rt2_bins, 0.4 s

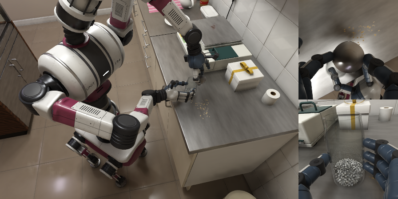R 443 302 56, 56 82 -14, 82 -57 0, 54, tips 0 -39 144, 23 32 147, 0 33 147, -23 33 147. L 490 300 168, 32 6 -95, 19 -98 0, 46, tips 0 33 144, 23 -79 144, 0 -30 146, -23 -79 144. Camera 670 -367 847, -37 49 -79, 83 56 -4

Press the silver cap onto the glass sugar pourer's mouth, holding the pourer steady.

0 128 128 128 128 128 128 176 128 128 128 128 128 128 128 128 128 128 128 128 99 138 114 128 128 128 191 128 128 128 128 128 128 128 128 128 128 128 128
